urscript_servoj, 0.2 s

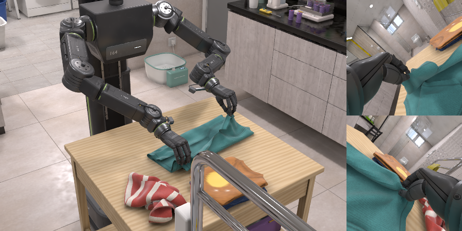R joints 81 25 -113 74 6 -35 102, 696 -83 863, 43 9 -90, 88 19 44, 0, tips 14 35 103, 18 48 106, 3 48 105, -10 42 102, -23 44 92. L joints 45 42 -60 110 -3 -75 74, 602 189 924, 45 10 -89, -87 -19 -46, 0, tips 13 -36 104, 20 -46 106, 4 -44 105, -10 -38 102, -23 -40 91. Torso joints 718. Base. Camera 1735 -805 1776, -73 47 -50, 55 84 -1
servoj([1.4093, 0.4290, -1.9784, 1.2996, 0.1053, -0.6167, 1.7777]) # right
rq_move(254) # right
set_thumb([0.014, 0.035, 0.103]) # right
set_index([0.018, 0.048, 0.106]) # right
set_middle([0.003, 0.048, 0.105]) # right
set_ring([-0.010, 0.042, 0.102]) # right
set_little([-0.023, 0.044, 0.092]) # right
servoj([0.7810, 0.7263, -1.0410, 1.9167, -0.0470, -1.3121, 1.2940]) # left
rq_move(255) # left
set_thumb([0.013, -0.036, 0.104]) # left
set_index([0.020, -0.046, 0.106]) # left
set_middle([0.004, -0.044, 0.105]) # left
set_ring([-0.010, -0.038, 0.102]) # left
set_little([-0.023, -0.040, 0.091]) # left
set_torso([0.718])
set_base([0.000, 0.000, 0.0000])

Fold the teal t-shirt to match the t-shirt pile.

servoj([1.4107, 0.4293, -1.9788, 1.3007, 0.1068, -0.6173, 1.7768]) # right
rq_move(255) # right
set_thumb([0.015, 0.049, 0.097]) # right
set_index([0.017, 0.039, 0.102]) # right
set_middle([0.004, 0.044, 0.104]) # right
set_little([-0.023, 0.045, 0.092]) # right
servoj([0.6033, 0.6266, -0.8029, 1.9168, -0.1240, -1.2910, 1.1167]) # left
rq_move(254) # left
set_thumb([0.015, -0.052, 0.097]) # left
set_index([0.017, -0.034, 0.101]) # left
set_middle([0.004, -0.039, 0.103]) # left
